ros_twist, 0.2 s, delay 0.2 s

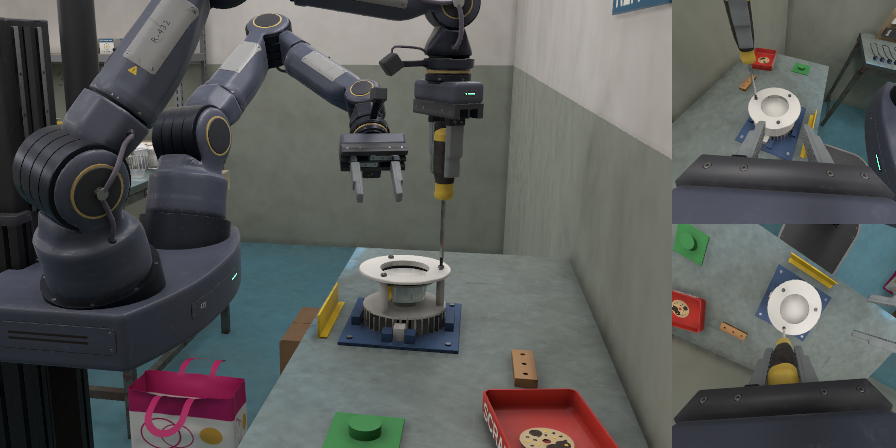R 511 20 245, -1 0 -100, -56 83 0, 29. L 405 129 182, 22 -79 -57, -96 -27 0, 52. Base. Camera 543 -1013 415, -17 95 -24, 98 18 0

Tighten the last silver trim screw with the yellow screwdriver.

right_twist: {linear: {x: 0.003, y: 0.003, z: 0.035}, angular: {x: 0.00, y: -0.01, z: 0.19}}
right_gripper: {position: 0.000}
left_twist: {linear: {x: 0.002, y: 0.001, z: -0.001}, angular: {x: 0.00, y: 0.00, z: 0.00}}
left_gripper: {position: 0.052}
cmd_vel: {linear: {x: 0.000, y: 0.000}, angular: {z: 0.00}}
